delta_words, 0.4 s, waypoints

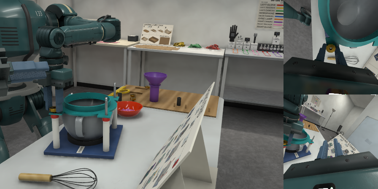R -216 132 579, 79 1 61, 44 -71 -55, 20. L -256 287 770, 0 100 -1, 92 0 -38, 28. Base. Camera 439, 1 29 96, 100 -4 0

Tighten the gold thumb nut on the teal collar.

R right 0 L ccw 1 open 13 B500500500
